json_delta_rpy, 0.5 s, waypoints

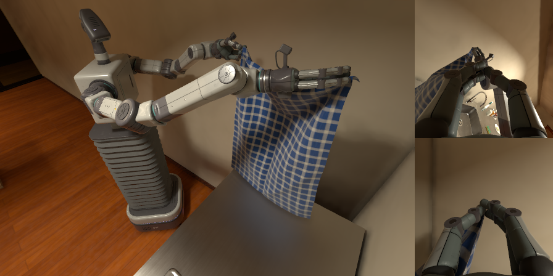R 803 -699 1568, 85 -48 21, -52 -81 25, 0, tips 0 -5 146, 12 1 146, -12 9 148. L 650 -366 1551, 40 -89 21, -66 -12 75, 0, tips 0 9 146, 12 -5 147, -12 -4 147. Camera 480 -1094 1747, 3 77 -63, 99 -8 -6

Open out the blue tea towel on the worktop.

{"right": {"position": {"x": 0.1, "y": 1.0, "z": 0.1}, "thumb": {"thumb_x": 0.0, "thumb_y": 13.0, "thumb_z": -6.3}, "index": {"index_x": 0.0, "index_y": -8.4, "index_z": -3.9}, "middle": {"middle_x": 0.0, "middle_y": -13.6, "middle_z": -5.6}}, "left": {"position": {"x": -1.2, "y": 2.3, "z": -0.7}, "thumb": {"thumb_x": 0.0, "thumb_y": -13.5, "thumb_z": -5.7}, "index": {"index_x": 0.0, "index_y": 10.5, "index_z": -4.6}, "middle": {"middle_x": 0.0, "middle_y": 10.4, "middle_z": -4.2}}}
